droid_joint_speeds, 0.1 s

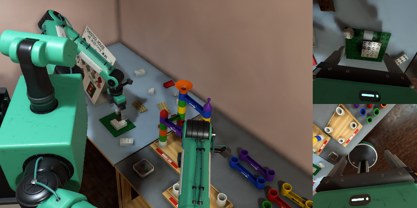R joints 96 39 -83 117 99 -98 79, 484 -130 369, 0 0 -100, 0 -100 0, 110. L joints 67 109 -112 127 67 -52 55, 234 530 80, 0 0 -100, 50 -86 0, 110. Torso joints 667. Base. Camera 308 -762 1234, 7 75 -65, 100 -8 2

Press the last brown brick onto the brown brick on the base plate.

[0.00, 0.00, 0.00, 0.00, 0.00, 0.00, 0.00, 0.00, -0.02, -0.08, 0.16, -0.55, 0.50, 0.04, -0.47, 0.00, 0.000, 0.000, 0.000, 0.00]
